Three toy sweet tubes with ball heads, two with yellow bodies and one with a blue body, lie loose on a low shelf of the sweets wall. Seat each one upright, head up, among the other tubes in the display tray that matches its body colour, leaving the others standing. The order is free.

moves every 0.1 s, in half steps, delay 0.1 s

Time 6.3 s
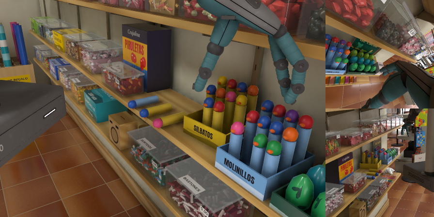C525 R523527326500600500597500477081t513490603i518589604m503590605e427456355

hold
R495510513505504497500t500506501i500494501m500494500
R487528535510508491500t500511501i500489501m500488500
R480546557517514486500t500511501i500487501m500488500
R476556572519518482500t500512500i500489500m500488500
R475562582521524481500t500511500i500489500m500488500
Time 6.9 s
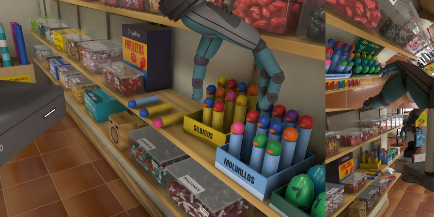C525 R520533333507599507596496471064t513501605i518576606m503578605e425454357

R473564586521526481500t500511500i500491500m500489500
R473562588520526484500t500510500m500497500
R473562588519528485500t500501500i500499500m500498500
R475558592515528487500t500502500i500497500m500498500
R473556593513530491500t501514498i500489498m500493499
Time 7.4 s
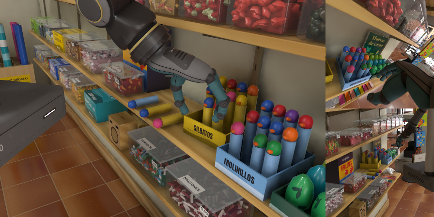C525 R515548355524595520586488450042t513512605i518567606m503568605e423453362

R473554593512532492500t500500499i500499500m500499500
R473552596511536495500t500497500i500503500
R471548597509536496500
R469546598509536499500
R470542595509536499500t500499500
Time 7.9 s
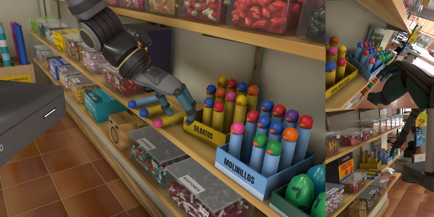C525 R508560378535592520568490427040t513513604i518565605m503566605e431455368

R470540592508536502500
R471532582508532502500
R475526570508528502500
R484518547506518501500
hold
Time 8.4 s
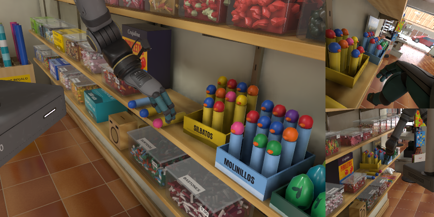C525 R502568398539591516547495412040t513513604i518566605m503566605e443462377

R499502506501502502500
hold
hold
R491502516503508501500
R482508534504516502500
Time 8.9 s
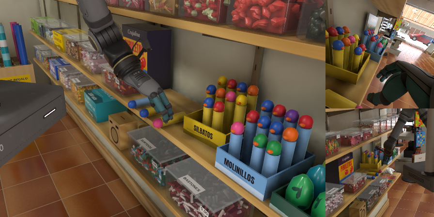C525 R501569399539591515544496410040t513513604i518566605m503566605e445464378

R477520549505520504500
R479532548505520504500
R490538536504514502500
R501538519503508501500
R507534507
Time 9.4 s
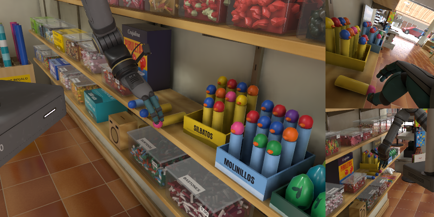C525 R497575409539591513531500405040t513513604i518566605m503566605e450470384

R507528503
R504516499
hold
hold
hold
hold
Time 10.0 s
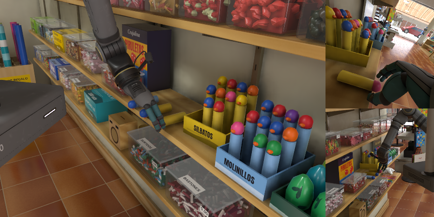C525 R499580410539591513531500405040t513513604i518566605m503566605e453474386

hold
R501498497
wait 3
Rt500505500i500495500m500495500
hold
Rt500505500i500495500m500495500
Rt500504500i500495500m500495500
Rt500504500i500495500m500495500
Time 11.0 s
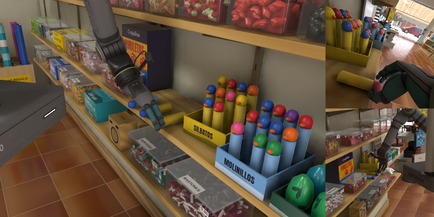C525 R499580410539591513531500405030t513518604i518560605m503561605e453474386

Rt500504500i500495500m500495500
Rt500504500i500495500m500495500
Rt500504500i500495500m500495500
Rt500499500i500495500m500500499
Ri500494500m500501499
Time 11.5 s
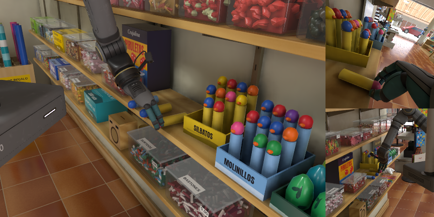C525 R499580410539591513531500405021t513521605i518553606m503555606e453474386

Rt500505499i500498499m500497499
Rt500512497i500496498m500495499
Rt501517496i500494497m500494499
Ri499492497
hold
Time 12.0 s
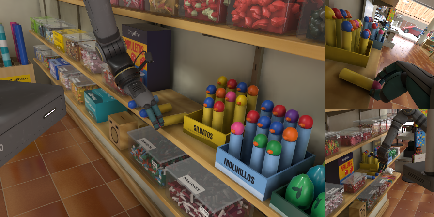C525 R499580410539591513531500405018t513522604i518552605m503554605e453474386

Rm500494498
hold
hold
R501478497498500501500
R501458497496496501500
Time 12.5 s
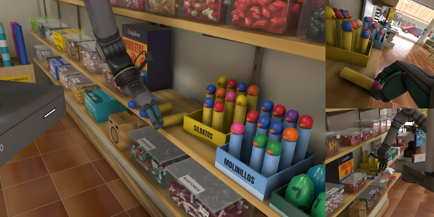C525 R499580410539591513531500405018t513522604i517552605m503554605e453474386

R499444496487488499500
R499444496478480500500
R501450494471476503500
R503460493469474504500
R504470495466472503500
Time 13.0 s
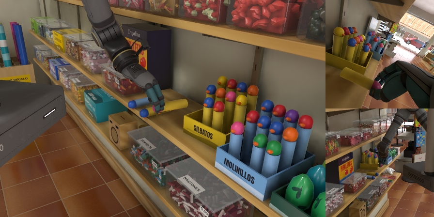C525 R499568409537593504543486411018t513522604i517552605m503554605e448468385

R505474497466472503500
R505476497466472503500
R505476497466474503500
R505476497466474503500
R506478498466474503500
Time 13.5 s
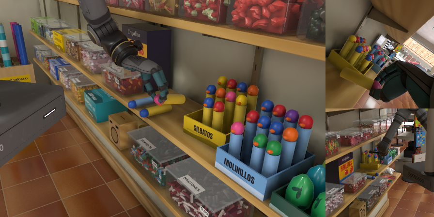C525 R500562408535593486562466430018t513522604i517552605m503554605e445466386

R508478497467474505500
R508478497466474506500
R506478498465474505500
R507478500466474503500t499514496
R507478500466474503500
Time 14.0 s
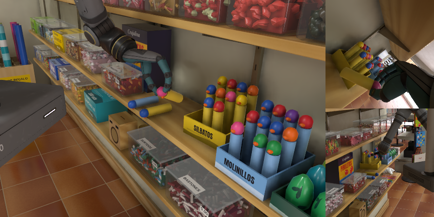C525 R501557407536587467577452457018t513522604i517552605m503554605e444466387

R507478500465474505500
R506480498465474505500
R507480500465474505500
R509480499467476505500
R509480499466476506500
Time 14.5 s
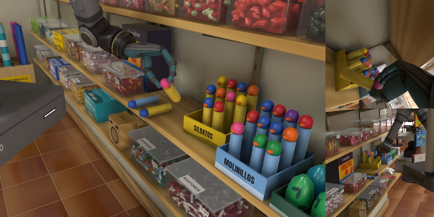C525 R503552407542577452585448489018t512522604i517552605m503554605e441464388

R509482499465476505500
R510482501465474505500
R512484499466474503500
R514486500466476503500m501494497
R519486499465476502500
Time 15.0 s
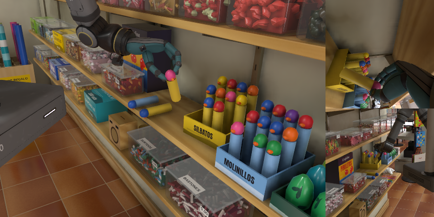C525 R506547406550563441585453522018t512522604i517552605m503554605e439463388

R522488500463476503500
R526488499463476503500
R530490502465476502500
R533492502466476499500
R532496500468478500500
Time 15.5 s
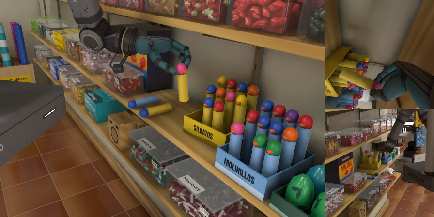C525 R512544407561545435579465551018t512522604i517552605m504554605e439463387

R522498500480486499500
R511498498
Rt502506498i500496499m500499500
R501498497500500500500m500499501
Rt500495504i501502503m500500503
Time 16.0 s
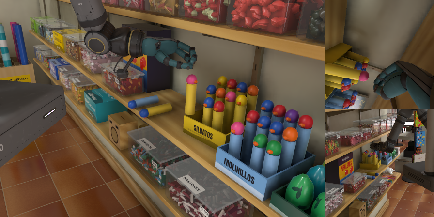C525 R516543407567537435574472561000t513535601i517544603m504548603e440463387

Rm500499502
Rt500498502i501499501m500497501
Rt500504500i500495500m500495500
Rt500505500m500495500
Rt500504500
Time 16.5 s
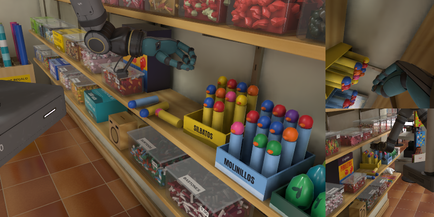C525 R516543407567537435574472561000t512533604i518544606m504544605e440463387

Rt501501500i500497499m500499500
R497502499506502501500t501501499i500498499m500501500
R491508501517510503500t500494500i500507501m499508501
R485512503529516504500t500484500i500516501m499518500
R482514502534520504500t500480500i500520500m500521500
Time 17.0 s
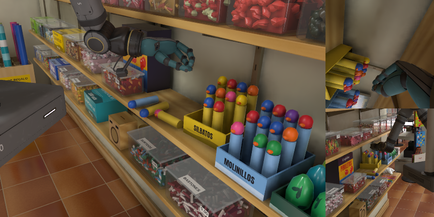C525 R515544407564542436577469556003t513531604i518546606m503547606e440463387

R481514503537522504500i500517499
R482516505537522504500
R482516505537522504500
R483516504535522505500
R483516504534522504500
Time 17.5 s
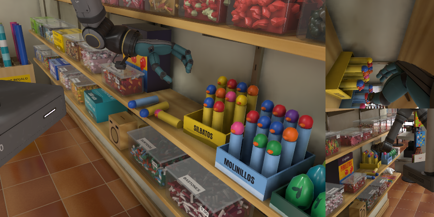C525 R510549409551563441586458530040t512513604i518565605m504566606e441464388

R482516505534524504500
R482516505536524503500
R482516505536524503500
R482516505536524503500
R480518506534524501500
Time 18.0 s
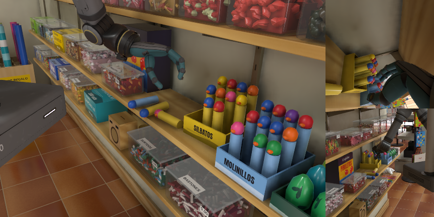C525 R505553411539579453590456500040t512513604i518566605m504566606e441464388

R480518506533524502500
R481520508533524502500
R481520508533526502500
R481520508533526502500
R480518509533526502500
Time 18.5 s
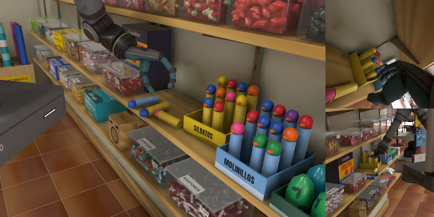C525 R500559414530590469587461470040t512513604i518566605m504566606e442465388

R481520511533526502500
R481520511532528500500
R481522511532528500500
R479522512532528500500
R480522513530528502500
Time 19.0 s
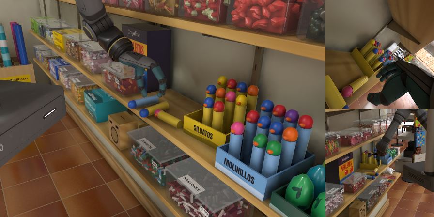C525 R495564417525596488577473443040t512513604i518566605m504566606e444466388

R483518511524524500500
R492510506514516500500
R496504501
hold
hold
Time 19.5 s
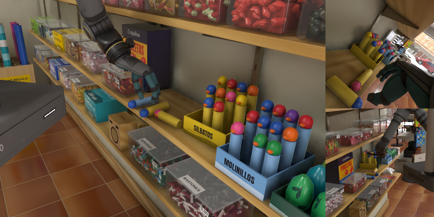C525 R492567420524597498568482429040t512513604i518566605m504566606e445467389

R494504502510508501500
R489510505517518500500
R484516508522524500500
R483520511523526499500
R486526512522526500500
R493534512520522501500
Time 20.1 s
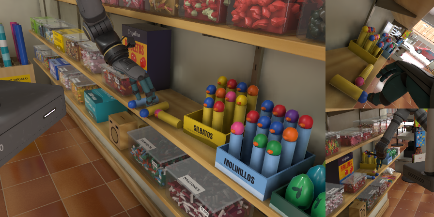C525 R490570422525597507558491419040t512513604i518566605m504566606e446468389

R501536509514514503500
R504536507508508502500
R505530504
R506526501
R504514499
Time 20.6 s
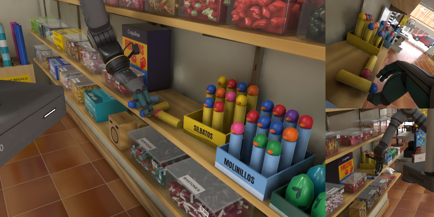C525 R489578424525596514548500412040t512513604i518566605m504566606e450473392

hold
hold
hold
Rt500506500i500495500m500494500
hold
Ri500495500m500494500
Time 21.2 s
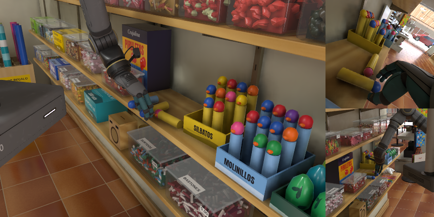C525 R490580425525596514548500412035t513516604i518563605m504563606e451475392

Rt500504500i500495500m500494500
Rt500504500i500495500m500494500
Ri500495500m500494500
Rt500504500i500495500m500494499
Rt500499500i500495500m500500499
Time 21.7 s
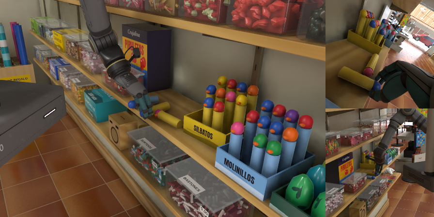C525 R490580425525596514548500412022t513520605i518556605m504555606e451475392

Ri500495500
Ri500495500
Rt500502500i500499500
Rt501508499i499497499m500498500
Rt501514497i499494497m500496499
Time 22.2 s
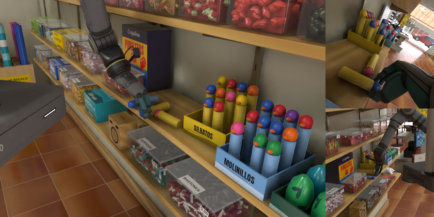C525 R490580425525596514548500412022t513519605i518551606m504555605e451475392

Rt501515496i499491497m500495499
hold
Rt501514497i500490497m500495499
Rm500495498
hold
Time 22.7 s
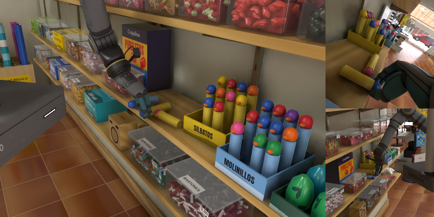C525 R490580425525596514548500412018t513522605i518551606m503554605e451475392

hold
R498492501
R497482502
R493472504500498500500
R492464506499496498500
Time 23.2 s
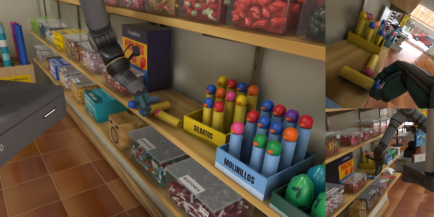C525 R489578425525596514548500412018t513522605i518551605m503553605e450474392

R489452505493490497500
R488444501487484495500
R496446493479478495500
R502454489472476495500
R512464485468474495500
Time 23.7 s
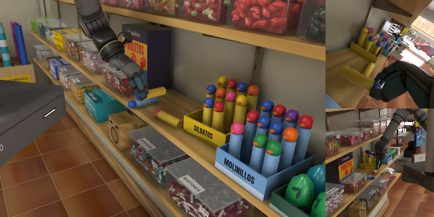C525 R487567425527596507558490419018t513522605i518551605m503553605e445468390

R514470486466474496500
R517476486464474497500
R519478485466476499500
R520478484466476499500
R520480484467476498500
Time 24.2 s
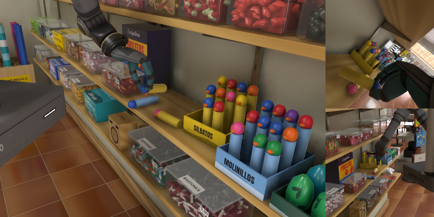C525 R491560421529595486573469439018t513522605i518551605m503553605e442466391

R520480487464476497500
R522482485464476497500
R522482485464476497500
R522482485466478499500
R522482485464478500500
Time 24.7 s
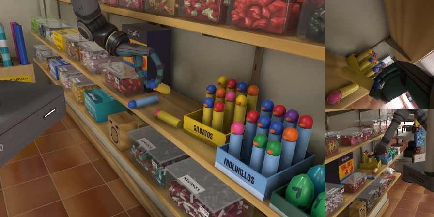C525 R496556418535587466582453466018t513522605i518551605m503553605e442466392

R523482487464478500500
R523484487464478497500
R523484487464478497500
R523484487463478499500
R523484487464478500500
